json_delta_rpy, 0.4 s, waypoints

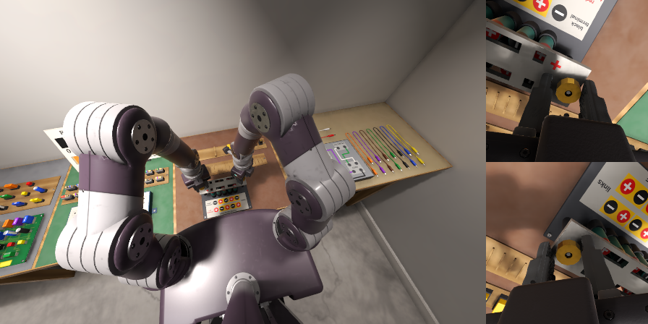R 323 -83 95, 0 0 -100, -71 71 0, 33. L 321 100 95, -1 0 -100, -29 96 1, 33. Base. Camera 9 -15 754, 51 -11 -85, -22 -98 0

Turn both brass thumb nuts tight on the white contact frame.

{"right": {"position": {"x": 0.3, "y": 0.6, "z": 0.9}, "rotation": {"roll": 0.0, "pitch": 0.1, "yaw": 29.7}}, "left": {"position": {"x": 0.2, "y": 0.6, "z": -0.7}, "rotation": {"roll": -0.1, "pitch": -0.4, "yaw": 29.7}}, "base": {"forward": 0.0, "left": 0.2, "turn_left": 0.0}}
